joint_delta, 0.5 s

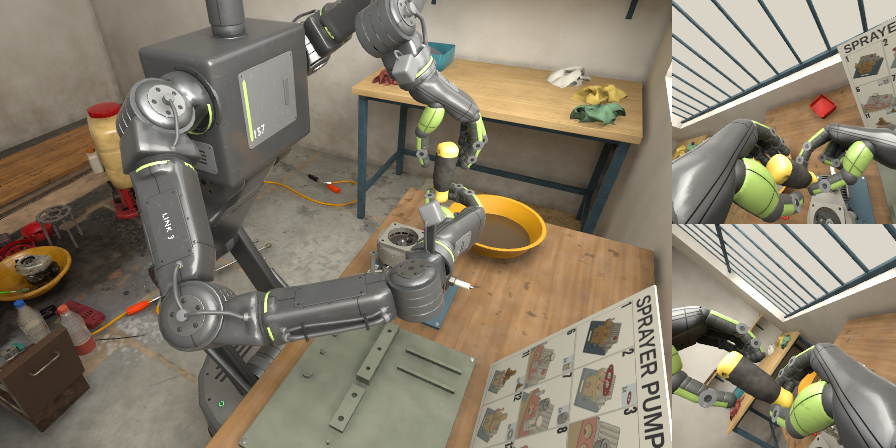R joints 43 33 -40 86 132 -61 15, 462 -32 1088, -61 79 -1, 79 61 0, 17, tips 15 30 124, 23 62 125, 6 63 125, -10 43 56, -22 42 51. L joints 127 3 -106 94 93 -91 112, 458 -29 1148, -1 1 -100, -89 -46 0, 47, tips 15 -16 124, 21 -78 125, 4 -78 125, -12 -78 121, -27 -80 109. Torso joints 454. Base. Camera 605 -639 1476, -40 70 -60, 87 48 -2

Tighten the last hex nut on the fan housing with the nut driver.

R467540500587455611547485t501527489i498486495m500487494r500500500l501500500 L499497501497500500499501t500500500i500500500m500500500r500500500l500500500 B500500500
